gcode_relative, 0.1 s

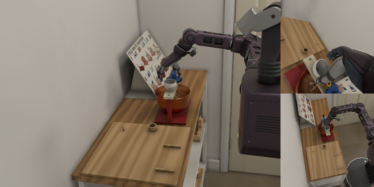R 440 -394 214, 1 -3 -100, 91 42 -1, 69, tips 13 -1 105, 18 80 105, 3 80 105, -11 80 102, -23 81 89. Base. Camera 102 884 806, 32 -84 -45, -94 -31 -9

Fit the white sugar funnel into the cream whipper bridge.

G91 G1 X-10.2 Y0.8 Z15.1 A0.0 B0.0 C0.0 S69.1
